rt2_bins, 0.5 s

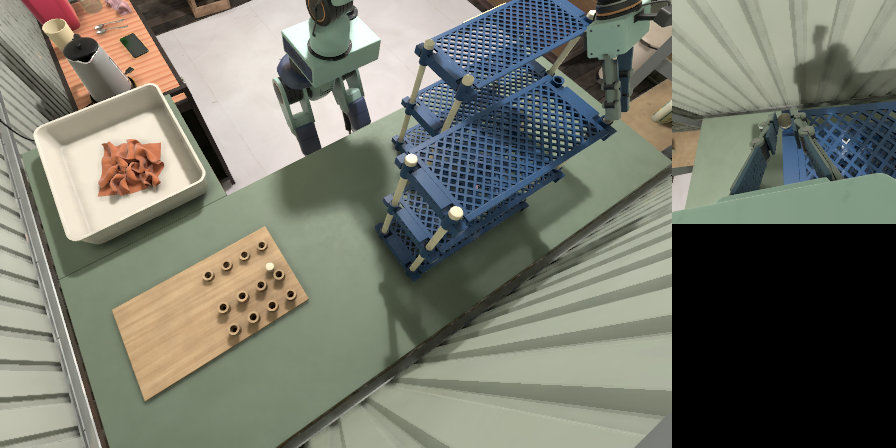R 775 240 1215, 64 10 -76, 15 -99 0, 22. Base. Camera 884 -534 1738, -34 23 -91, 54 84 1

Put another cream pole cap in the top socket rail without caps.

0 129 128 105 126 133 128 255 128 128 128
